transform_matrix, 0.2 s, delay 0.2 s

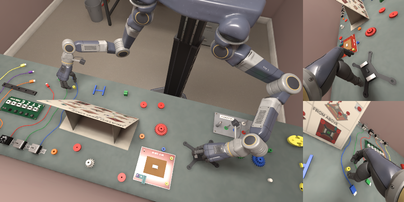R 468 -502 51, 0 0 -100, 100 4 0, 36, tips 15 21 124, 24 72 125, 7 72 125, -10 40 66, -22 39 59. L 447 367 113, 0 0 -100, -51 86 0, 96, tips 15 11 124, 24 -103 125, 6 -105 125, -10 -40 66, -22 -39 59. Base. Camera 726 193 921, -42 -21 -88, -50 86 3
right matrix: -0.036 0.999 0.002 0.468 0.999 0.036 0.002 -0.502 0.002 0.002 -1.000 0.051; gripper: 0.036; thumb: 0.015 0.021 0.124; index: 0.024 0.072 0.125; middle: 0.007 0.072 0.125; ring: -0.010 0.040 0.066; little: -0.022 0.039 0.059
left matrix: -0.857 -0.515 0.005 0.447 -0.515 0.857 0.001 0.367 -0.005 -0.001 -1.000 0.113; gripper: 0.096; thumb: 0.015 0.011 0.124; index: 0.024 -0.103 0.125; middle: 0.006 -0.105 0.125; ring: -0.010 -0.040 0.066; little: -0.022 -0.039 0.059
base: 0.000 0.000 0.000

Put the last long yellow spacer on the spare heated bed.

right gripper: 0.037; thumb: 0.015 0.021 0.125; index: 0.024 0.073 0.125; middle: 0.007 0.073 0.125; ring: -0.010 0.040 0.067; little: -0.021 0.039 0.059
left matrix: -0.824 -0.566 0.004 0.439 -0.566 0.824 0.001 0.379 -0.004 -0.001 -1.000 0.113; index: 0.024 -0.104 0.125; little: -0.021 -0.039 0.059
